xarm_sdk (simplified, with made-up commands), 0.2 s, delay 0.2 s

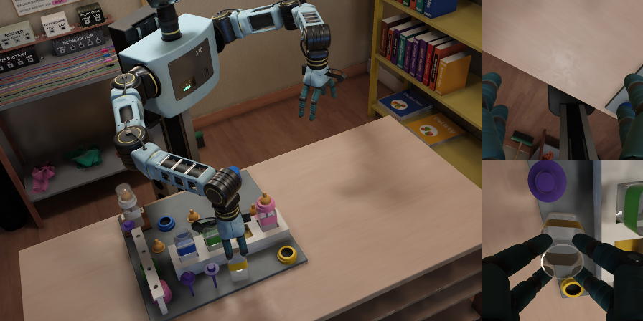R 590 -419 130, 0 0 -100, -77 64 0, 18, tips 19 -17 130, 19 17 131, -19 17 131, -19 -17 131. L 539 91 254, 0 0 -100, 0 -100 0, 112, tips 19 66 131, 19 -66 131, -19 -66 131, -19 66 131. Base. Camera 1183 -988 1107, -52 56 -64, 79 60 -11
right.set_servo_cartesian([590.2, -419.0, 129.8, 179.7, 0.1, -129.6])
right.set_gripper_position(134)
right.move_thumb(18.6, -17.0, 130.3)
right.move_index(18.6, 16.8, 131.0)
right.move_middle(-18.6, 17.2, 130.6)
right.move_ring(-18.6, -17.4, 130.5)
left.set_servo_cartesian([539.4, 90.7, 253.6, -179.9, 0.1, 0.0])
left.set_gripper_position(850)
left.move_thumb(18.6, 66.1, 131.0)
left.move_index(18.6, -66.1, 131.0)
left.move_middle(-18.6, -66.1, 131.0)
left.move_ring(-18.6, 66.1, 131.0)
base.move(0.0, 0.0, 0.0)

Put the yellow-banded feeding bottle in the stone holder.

right.set_servo_cartesian([547.5, -351.1, 182.7, 179.8, 0.2, -120.6])
right.set_gripper_position(20)
right.move_thumb(18.6, -8.0, 127.3)
right.move_index(18.6, -0.2, 124.0)
right.move_middle(-18.6, 2.2, 124.6)
right.move_ring(-18.6, -2.4, 124.5)
left.set_servo_cartesian([539.0, 91.0, 253.8, -179.9, 0.1, 0.0])
